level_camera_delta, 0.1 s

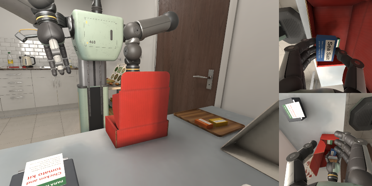R -263 43 508, 25 96 -11, -43 21 88, 45, tips 0 -32 144, 23 31 146, 0 31 146, -23 31 146. L -23 206 639, 3 100 -5, 35 -6 -94, 44, tips 0 31 145, 23 -30 147, 0 -30 147, -23 -30 147. Base. Camera 1146, 1 22 97, 100 -3 0

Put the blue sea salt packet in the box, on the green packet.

R501499500500500500501t500500500i500500500m500500500 L483515460499500500485t500489498i500506499m500506499r500506499 B500500500
